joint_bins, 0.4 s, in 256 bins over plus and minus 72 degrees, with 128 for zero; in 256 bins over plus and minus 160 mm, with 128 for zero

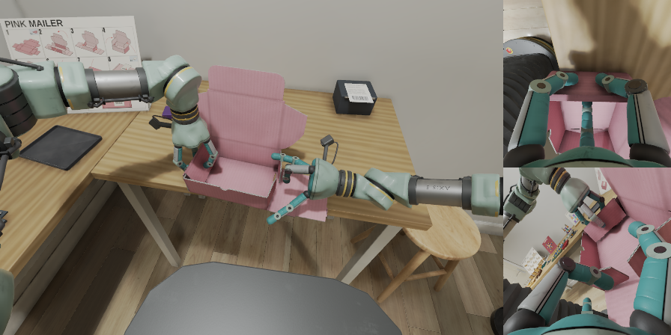R joints 78 38 -115 98 -131 -38 27, 485 19 896, 10 99 -4, 21 -6 -98, 127, tips 0 29 103, 65 34 147, -98 57 127. L joints 94 39 -104 93 -116 94 50, 534 220 848, 0 0 -100, 91 41 0, 31, tips 0 23 146, 20 -12 147, -21 -12 147. Torso joints 305. Base. Head 8 48. Camera 104 11 1338, 66 9 -75, 14 -99 0

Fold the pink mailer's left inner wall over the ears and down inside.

118 130 140 135 138 144 112 225 128 128 128 123 132 128 128 128 128 128 128 128 128 128 128 128 29 128 129 129 128 128 128 128 128 128 128 128 128 128 128 128
